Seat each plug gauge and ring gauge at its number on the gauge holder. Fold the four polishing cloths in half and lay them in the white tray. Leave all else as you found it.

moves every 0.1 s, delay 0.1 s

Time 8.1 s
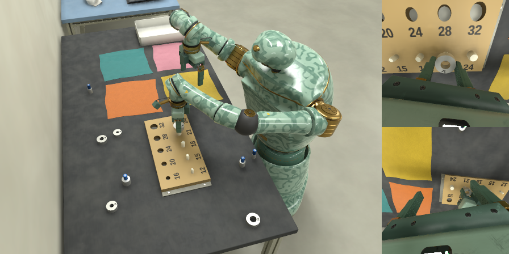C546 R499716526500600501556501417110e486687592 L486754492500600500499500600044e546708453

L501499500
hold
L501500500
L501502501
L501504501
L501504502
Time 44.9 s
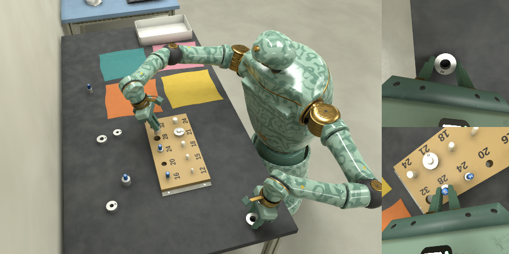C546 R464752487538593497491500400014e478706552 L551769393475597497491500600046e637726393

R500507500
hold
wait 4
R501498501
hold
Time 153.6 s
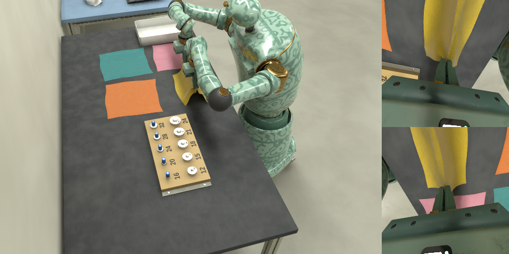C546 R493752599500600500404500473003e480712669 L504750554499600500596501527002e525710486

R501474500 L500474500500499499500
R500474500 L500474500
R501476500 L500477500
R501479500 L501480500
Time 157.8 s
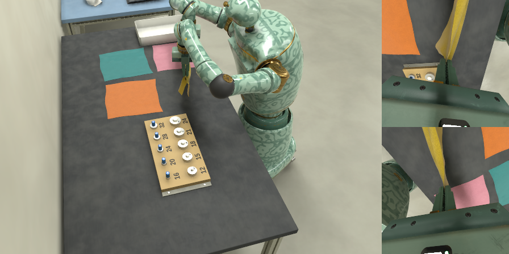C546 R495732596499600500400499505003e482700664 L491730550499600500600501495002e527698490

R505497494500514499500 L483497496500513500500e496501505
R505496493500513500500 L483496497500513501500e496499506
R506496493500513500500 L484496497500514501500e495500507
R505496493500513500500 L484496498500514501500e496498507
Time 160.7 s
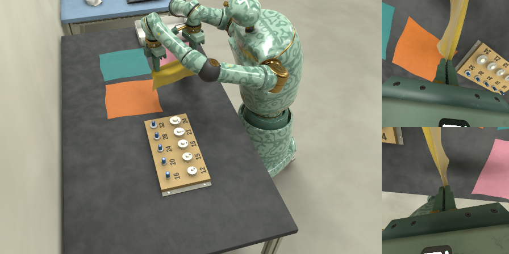C546 R500725576499600499444500583003e483697641 L461724550500600501556500417002e516697512

B502479488
B502467481
B502457475
B503448470
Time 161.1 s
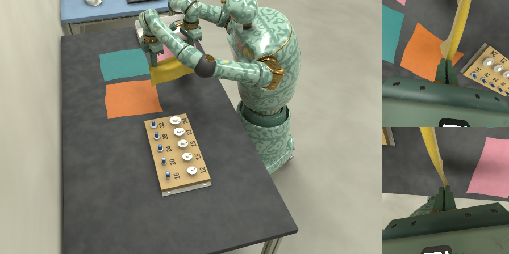C546 R497725586499600500446499584003e481697652 L457724562500600501554501416002e511697522

B503441466
B503436463
B503432461
B504431460
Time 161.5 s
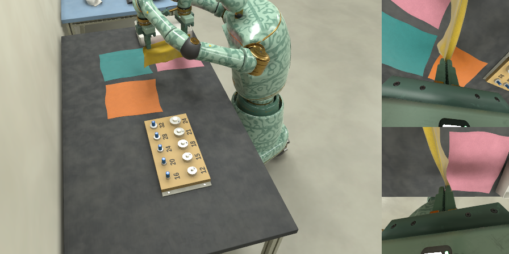C546 R489725620499600500455500589003e480697687 L447724599500600501545501411002e497697555

B503433461
L501499498 B503435462
B503440466
R502499500 B503447469
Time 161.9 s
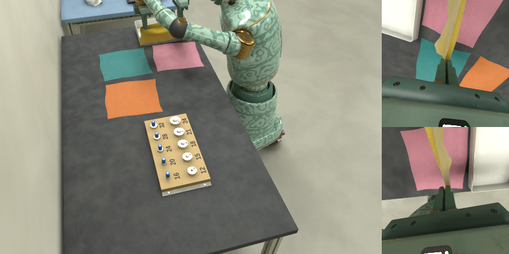C546 R484725661499600500465500594003e483697728 L440724645501600501535500406002e484697595

B503455474
B502466480
B501477487
B501488493
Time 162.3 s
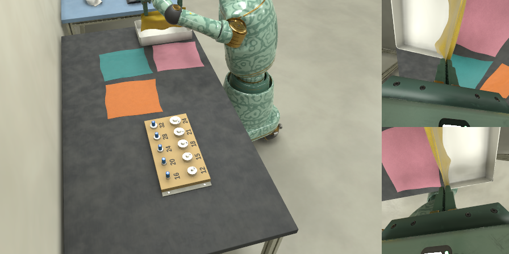C546 R483725689499600499473500596003e487697755 L438724677500600500527500404002e478697623

hold
hold
hold
hold
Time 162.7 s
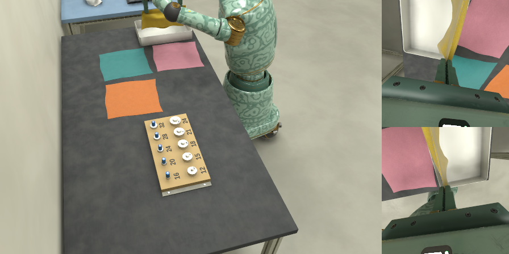C546 R483725693499600500474500596003e488697760 L438724681500600501526500404002e478697627

hold
hold
R501499500500500500500 L501499500500500500500
R501499500 L501499500
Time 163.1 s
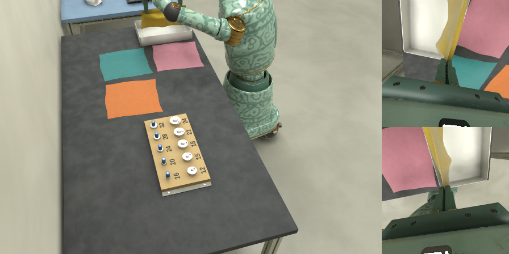C546 R484725693499600500474500597003e488697760 L438724681500600501526500404002e478697627

hold
hold
hold
hold
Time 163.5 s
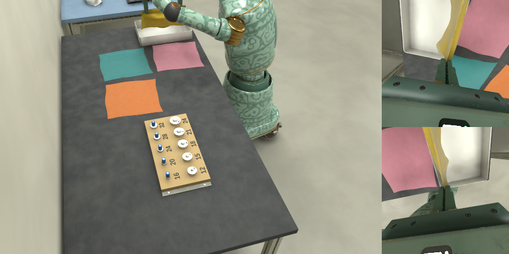C546 R484725693499600500474500597003e488697760 L438724681501600501526500403002e478697627

hold
hold
hold
hold
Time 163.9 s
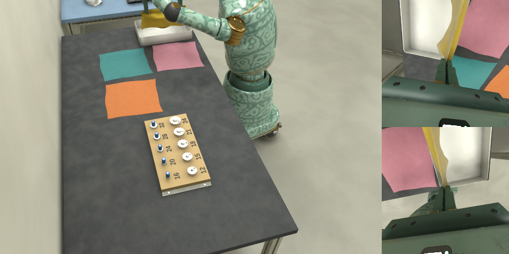C546 R484725693499600500474500596003e488697760 L438724681501600501526500404002e478697627

hold
hold
hold
hold
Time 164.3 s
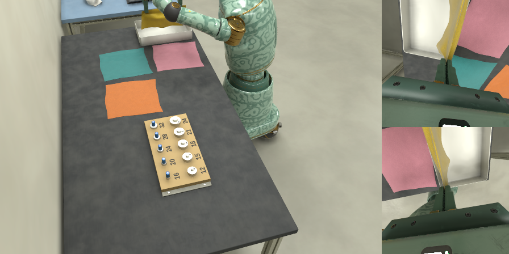C546 R484725693499600500474500596003e488697760 L438724681501600501526500404002e478697627

hold
hold
hold
hold
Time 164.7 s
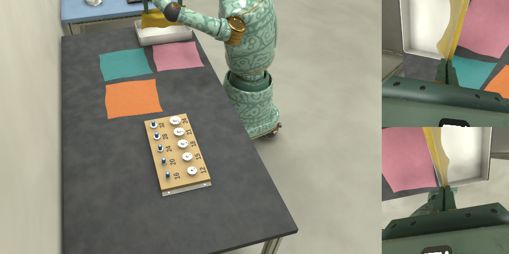C546 R484725693499600500474500596003e488697760 L438724681501600501526500404002e478697627

R501501500 L501501500
R501504500 L501503500
R502508499 L501506499
R502511499 L502509498
R502514499500500499500 L503513498
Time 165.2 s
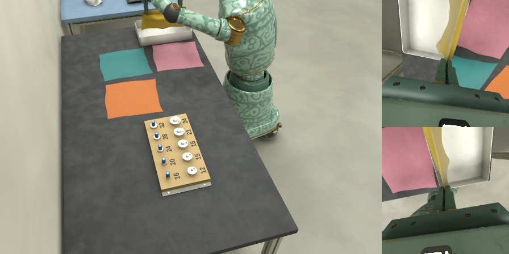C546 R484727692499600500474500596003e487699760 L438726681500600500526500404002e477698626

R502517499 L503516498500500501500
R501519499 L503518499
R501520500 L502519500
R501519503 L501518503
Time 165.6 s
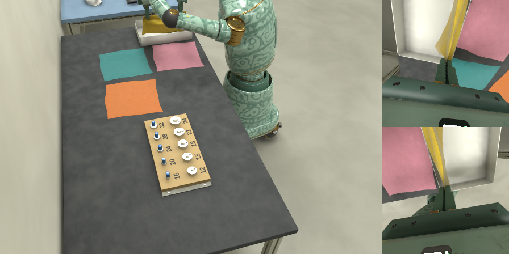C546 R484735692500600500474500596003e486704760 L439733680500600500526501404002e476703623

R499518507 L500518506
R498517510 L499516510
R497515512 L498515512
R497514513 L497514513
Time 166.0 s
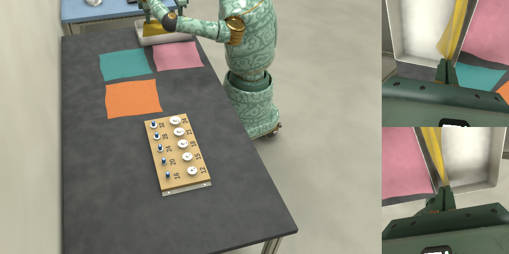C546 R484743695500600500474500596003e485710763 L438740683500600501526501404002e474708624

R497514514501500500500 L497514514
R497514514 L497514514
R497514514 L497514514
R497514513 L497514514
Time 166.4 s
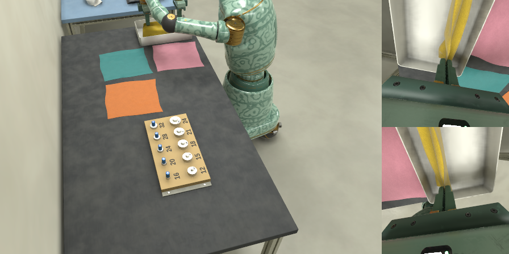C546 R482749701500600500474500596003e486714769 L437747689500600500526500404002e474712629

R497514514 L497514514
R496514514e504514514 L497514513
R496514513 L497514513
R496514513 L497514514
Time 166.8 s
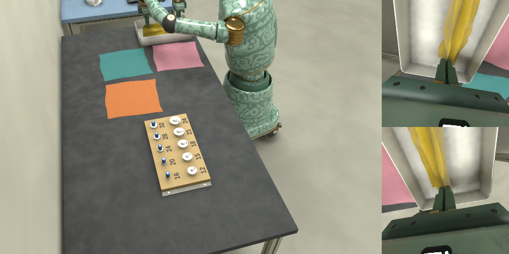C546 R480755707500600500474500596003e488719775 L435753695500600500526500404002e474717635

R497514514 L497514514
R497514514 L497514513
R497515513 L497514513
R497514512 L497514513
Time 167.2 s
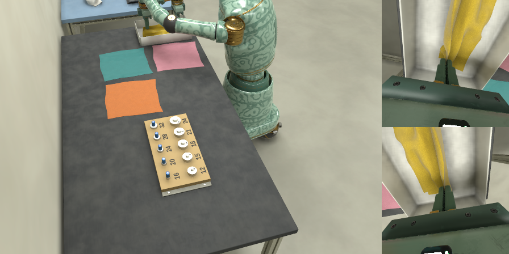C546 R479761712500600500473500596003e490723781 L434759700500600500527500404002e475720642

R497513512 L497513512
R498511511 L497511511
R498509509 L498509509
R499506506 L499506506
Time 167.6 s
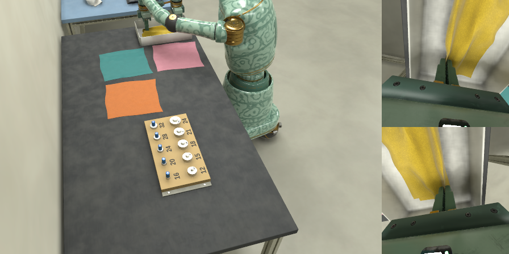C546 R478767717500600500474500596003e493727786 L432765705500600500526500404002e477723649

R500504503 L500503503
L500501501
R500500501 L500500500
hold
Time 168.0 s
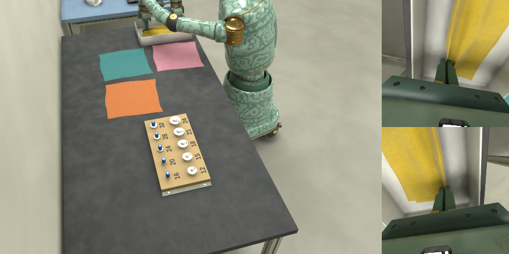C546 R477768718500600500473500596003e494728787 L432766707500600500526500404002e477724651

hold
R500500500500500500522 L500500500500500500522
hold
hold
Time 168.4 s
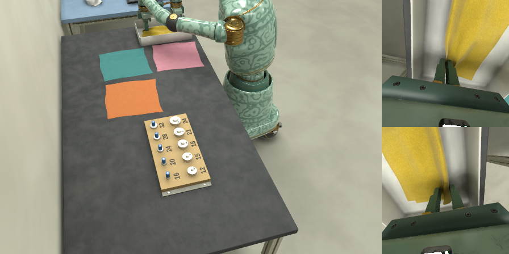C546 R477768719500600500473500596025e494728787 L432766707500600500527500404020e477724651

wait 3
R501499500
R501499501 L500498501
R500498503 L500498503
R499497506 L499496506
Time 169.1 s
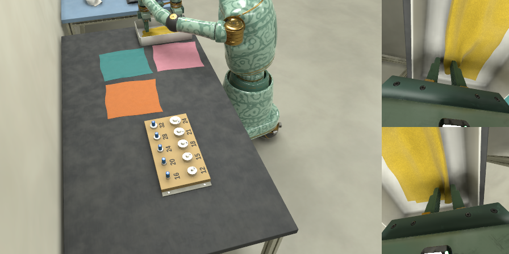C546 R477768719500600500473500596025e494728788 L432766707500600500526500404024e478724652

R498495507 L499494508
R499490506 L499490507
R500485504 L499486504
R500483502 L500483502
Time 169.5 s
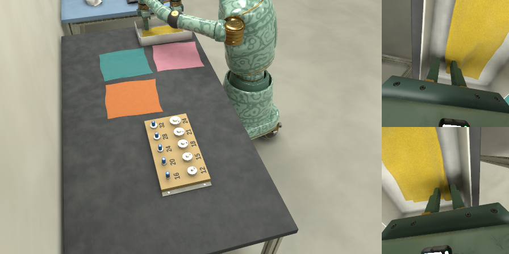C546 R476766721500600500473500596025e496726789 L431764710500600500526500404024e480721657

R500482501 L500481501
R501482500 L501482500
R501481499 L501481499
R501482498 L501482498
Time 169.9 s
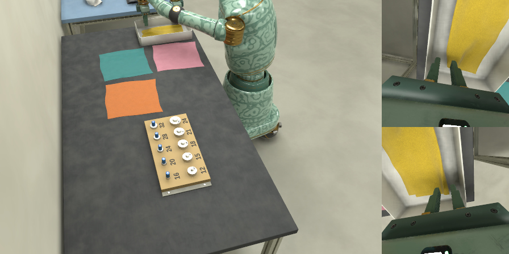C546 R476759722500600500473500596025e496721789 L431757710500600500526500404024e481717659

R502482498 L501482497
R502482497 L501482497
R502482496 L501481497
R502481496 L502481497
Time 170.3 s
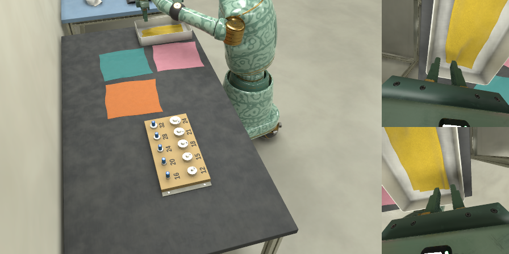C546 R476752721500600500474500596025e495716788 L431750709500600500526500404024e482712660

R502482497 L502482497
R502483497 L502483497
R502483497 L502483497
R501485497 L501485497
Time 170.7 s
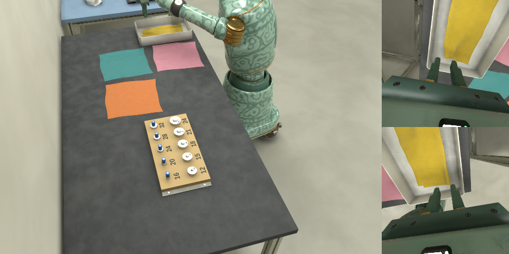C546 R477744720500600500474500596025e495711786 L432742708500600500526500404024e483708661

R501488498 L501488497
R501492499 L501492498
R501495499 L501495499
L501497500
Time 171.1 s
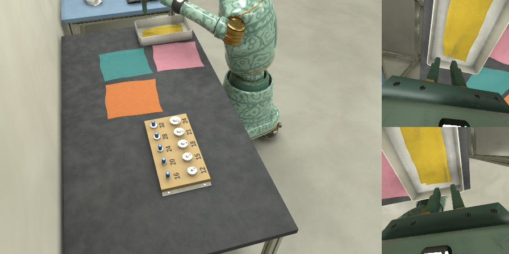C546 R477739719500600500474500596025e495708785 L432737707500600501526500404024e485705662

hold
hold
hold
R501499497500500500536 L501499497500500500535
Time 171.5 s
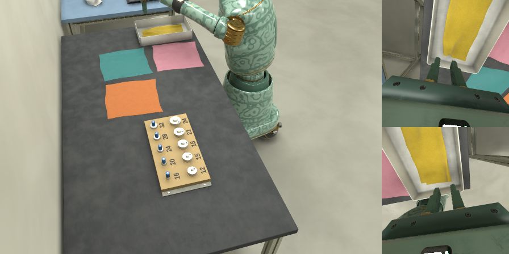C546 R477739719500600500474500596025e495707785 L432737707500600500526500404024e485704663

R502499494 L502499494
R503500488 L502500487
R505500482 L504500482
R506499476e489504479 L505500476
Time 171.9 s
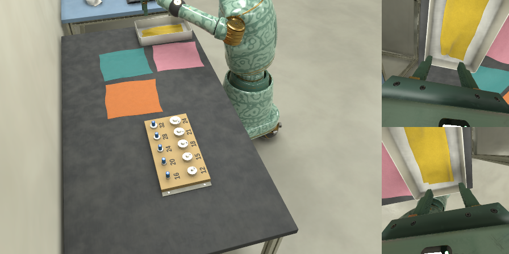C546 R478739715500600500474500596061e493707783 L433737703500600500526500404059e482706657

R507499473 L506499472
R507499475 L506499474
R506500479 L505500478e494499470
R504500486 L504500486e498495478
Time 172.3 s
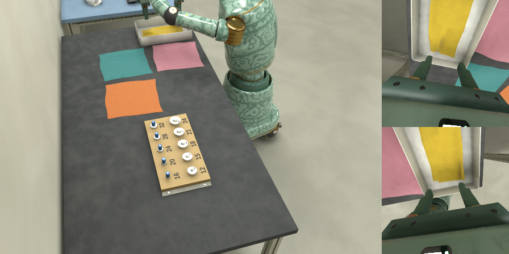C546 R480739705500600501474499596061e489708773 L434737693499600501526501404059e476709641

R503500491 L503499491e499495487
L502498496e500497495
R501499499
hold
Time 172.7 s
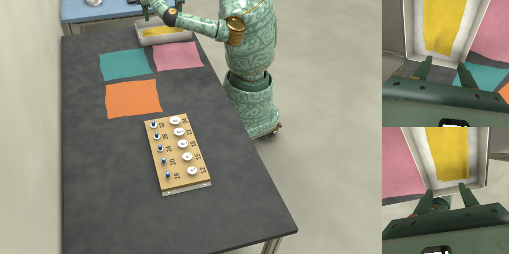C546 R481739702500600500474499596061e487708769 L435737690500600500526501404059e475707634

hold
L500501502500500500462
L499503505
L497507509
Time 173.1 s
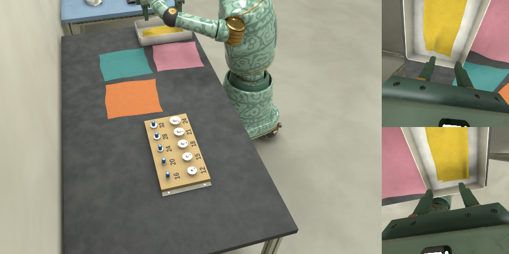C546 R481739702500600500474500596061e487708769 L435737690500600500526500404029e475708635

L496509513
L495512517
L494514520
L493515520
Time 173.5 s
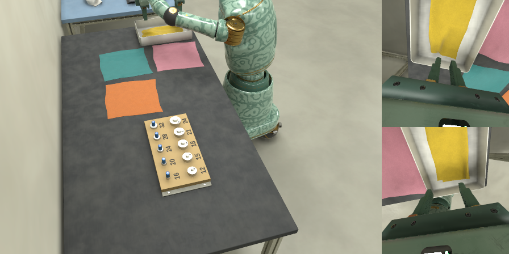C546 R481739702500600500474500596061e487708769 L433742696500600500526500404021e476710641

L493515520
L494517518
L496519516
L496521512
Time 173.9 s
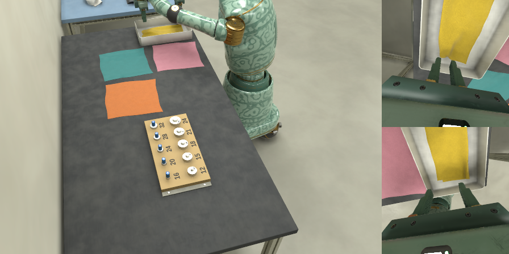C546 R481739702500600500474500596061e487708769 L430749704501600500526500404021e479713653

L497523509
L499524505
L500524502
L500523500
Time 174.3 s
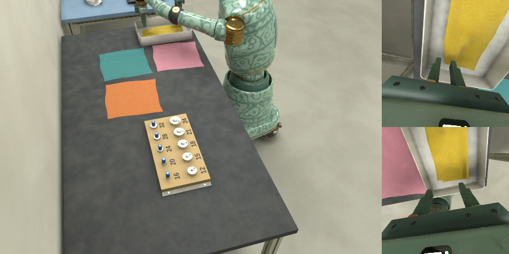C546 R481739702500600500474500596061e487708769 L429759707500600500526500404021e480717658

L500520500
L501514500
L501508500
hold
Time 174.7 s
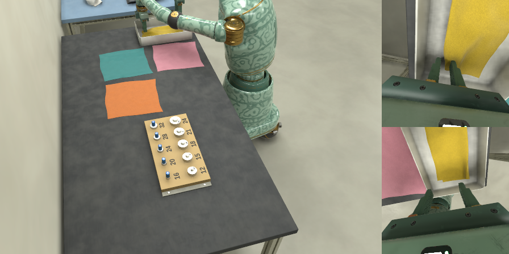C546 R481739702500600500474500596061e487708769 L429767707500600500526500404021e479723656

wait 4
L501500500
hold
hold
L500500500
hold
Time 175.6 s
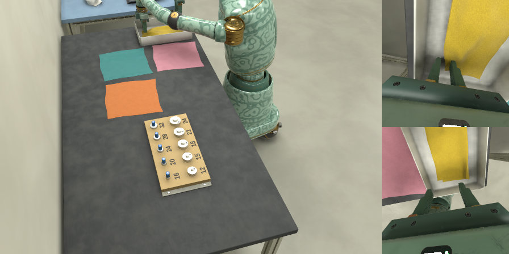C546 R481739702500600500474500596061e487708769 L429768707500600500526500404021e479724656

L501500500
L501500500
hold
hold
hold
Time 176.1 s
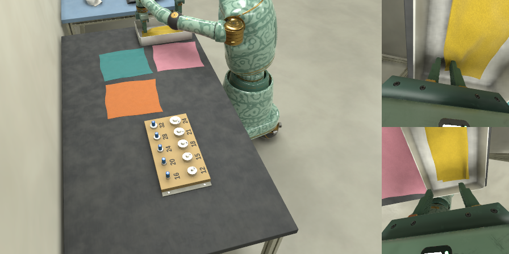C546 R481739702500600500474500596061e487708769 L429768707500600500526500404021e479724656

hold
L501500500500500501478
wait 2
L500500500
hold
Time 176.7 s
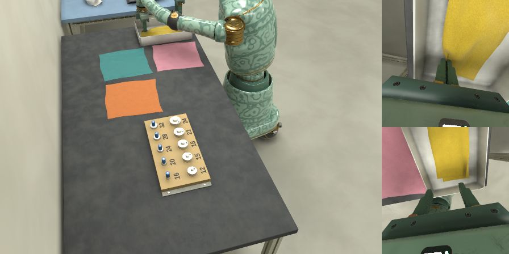C546 R481739702500600500474500596061e487708769 L429768707499600500526500404002e479724655

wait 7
L500498500
L500496500
L500492499
L501488499
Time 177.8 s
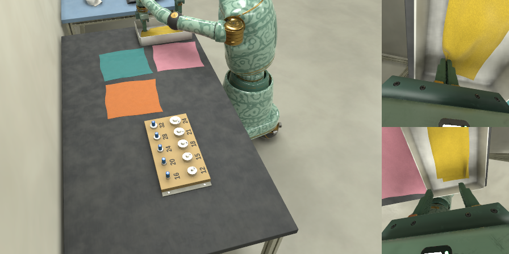C546 R481739702500600500474500596061e487708769 L429767707499600500526500404002e479724655

L501485499
L501483499500500499500
L501483499
L501483500
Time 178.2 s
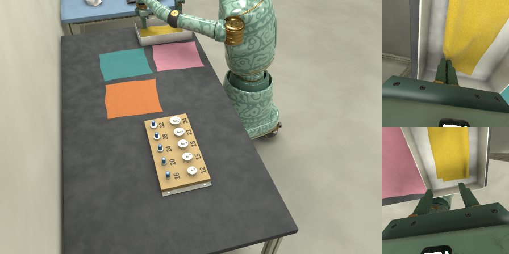C546 R481739702500600500474500596061e487708769 L429762707500600500526500404002e479720656

L501485499
L501486499
L500490499
L500494500
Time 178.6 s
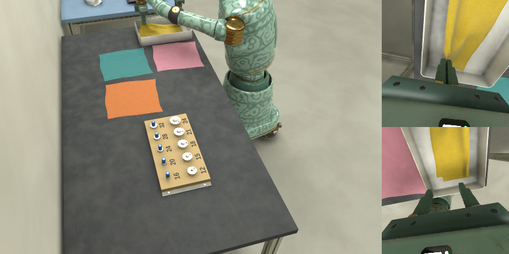C546 R481739702500600500474500596061e487708769 L429755706500600500526500403002e480716657

L501497500
hold
hold
hold
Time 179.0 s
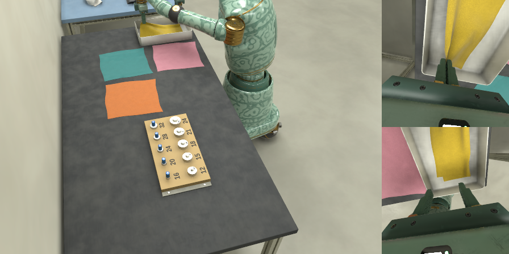C546 R481739702500600500474500596061e487708769 L429754706500600500526500404002e481715658

L500501501
L500502502
L500505504
L499508506
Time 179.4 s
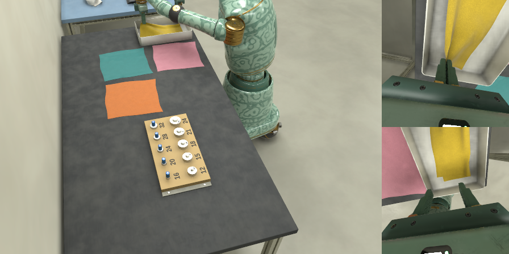C546 R481739702500600500474500596061e487708769 L429755707500600500526500403002e481715659

L498511507
L498511508
L499512506
L500514505
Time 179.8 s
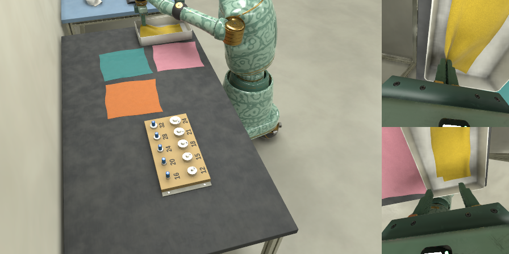C546 R481739702500600500474500596061e487708769 L428760710501600500526500404002e485715665

L500514503
L500512502
L500508501
L500505500e496506492
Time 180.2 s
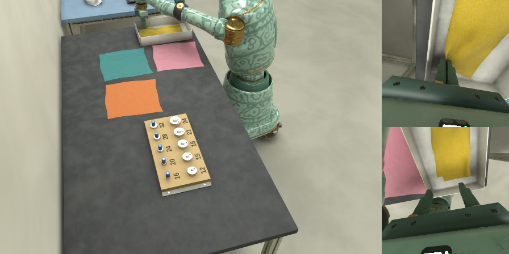C546 R481739702500600500474500596061e487708769 L428765711500600500526500404002e486717668

Le495504491
Le498502496
L501498500501500500500e500500499
hold
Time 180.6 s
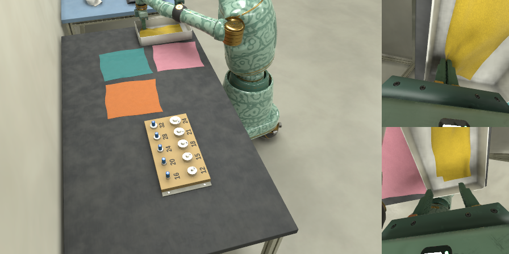C546 R481739702500600500474500596061e487708769 L428766711500600501526500404002e485719666

hold
hold
hold
hold
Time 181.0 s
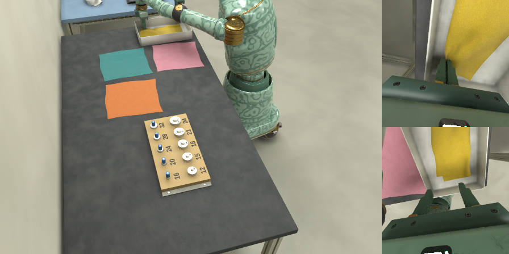C546 R481739702500600500474500596061e487708769 L428766711500600501526501404002e485719666

hold
hold
hold
L501499500500500500516
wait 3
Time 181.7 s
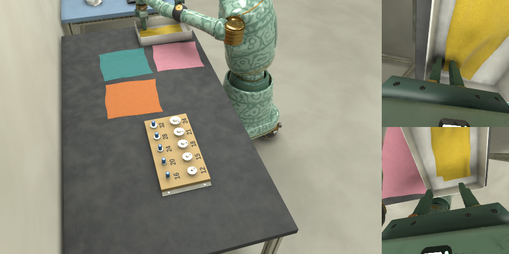C546 R481739702500600500474500596061e487708769 L428766711500600501526501404018e485719666

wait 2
L501497500
L501495500
L501490500
L501484499
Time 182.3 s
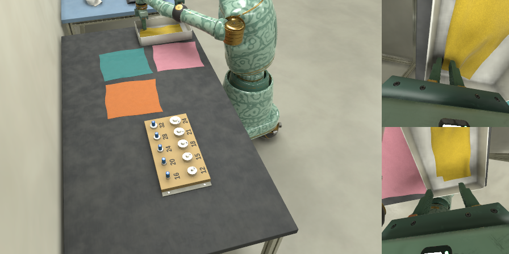C546 R481739702500600500474500596061e487708769 L428765711500600501526501404018e485718666

L502479498
L502476496e499485495
L503473493
L504471490
